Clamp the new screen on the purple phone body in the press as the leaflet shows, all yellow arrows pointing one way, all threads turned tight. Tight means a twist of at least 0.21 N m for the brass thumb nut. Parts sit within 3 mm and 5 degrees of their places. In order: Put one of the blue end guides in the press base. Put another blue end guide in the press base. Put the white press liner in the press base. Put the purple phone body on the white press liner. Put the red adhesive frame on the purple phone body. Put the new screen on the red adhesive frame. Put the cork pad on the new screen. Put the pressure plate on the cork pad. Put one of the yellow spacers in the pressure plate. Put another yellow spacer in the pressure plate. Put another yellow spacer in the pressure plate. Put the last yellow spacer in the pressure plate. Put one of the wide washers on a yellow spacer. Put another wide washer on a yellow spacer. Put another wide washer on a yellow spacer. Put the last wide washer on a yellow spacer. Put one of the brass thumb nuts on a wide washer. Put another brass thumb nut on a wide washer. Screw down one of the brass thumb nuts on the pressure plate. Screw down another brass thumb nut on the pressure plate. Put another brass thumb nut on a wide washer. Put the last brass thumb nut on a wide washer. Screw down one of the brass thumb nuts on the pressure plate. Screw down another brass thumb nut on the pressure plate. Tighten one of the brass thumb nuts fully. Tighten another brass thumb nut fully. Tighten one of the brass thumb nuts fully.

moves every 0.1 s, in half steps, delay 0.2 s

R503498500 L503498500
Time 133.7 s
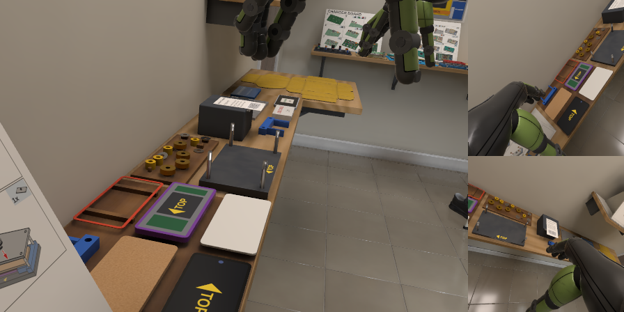C520 R572517447499600500417499556096t515488623i521606624m504606625r487607622l472604602e657506455 L519508335500600500583500445096t515512623i521394624m504394625r487393622l472396602e555503262

hold
Li501500500r500511501l500502501
Li502500500m501500500r500542494l502524507
Li502500500m502500500r502563467l506554496
Lr503551448l507561468
Ll505539455
Ll501511465
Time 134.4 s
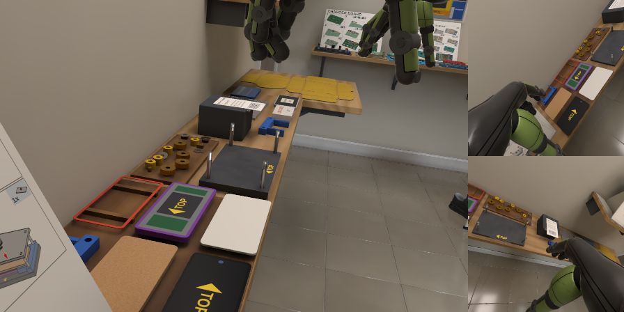C520 R572517447500600500417499556096t515488623i521606624m504606625r487607622l472604602e656506455 L519508335500600500583500445096t515512623i523395624m505394625r488437613l474423609e555503262

Ll500499484
Lr500499495l500499494
Ll501500497
Ri501500500r500489501l500498501
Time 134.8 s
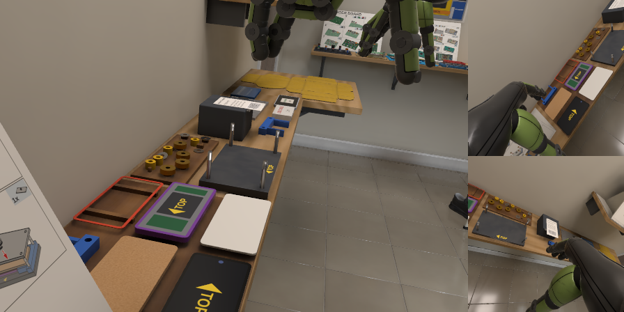C520 R572517447500600500417499556096t515488623i521606624m504606625r487607622l472604602e656506455 L519508335500600500583500445096t515512623i523394624m506394625r490461571l478461563e555503262

Ri502500500m501500500r500458494l502476507
Ri502500500m502500500r502437467l506446496
Rm502500500r503449447l507439468
Rr502477457l505461455
